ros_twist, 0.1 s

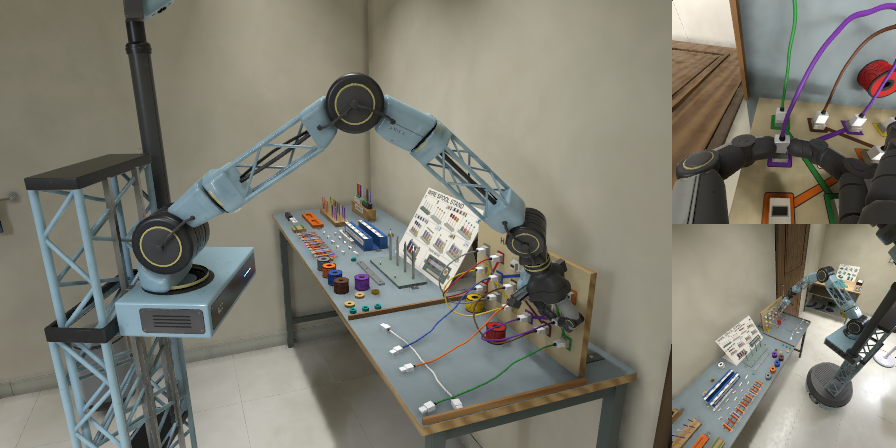R 943 122 131, 38 24 -89, -47 88 3, 11, tips 0 -21 157, 30 126 155, 0 14 160, -30 123 158. Base. Camera 555 -996 719, -12 95 -29, 99 11 -4

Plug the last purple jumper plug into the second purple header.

twist: {linear: {x: 0.027, y: 0.012, z: -0.001}, angular: {x: 0.00, y: 0.00, z: 0.00}}
gripper: {position: 0.000}
thumb: {thumb_x: 0.000, thumb_y: 0.000, thumb_z: 0.000}
index: {index_x: 0.000, index_y: 0.000, index_z: 0.000}
middle: {middle_x: 0.000, middle_y: 0.000, middle_z: 0.000}
ring: {ring_x: 0.000, ring_y: 0.000, ring_z: 0.000}
cmd_vel: {linear: {x: 0.000, y: 0.000}, angular: {z: 0.00}}
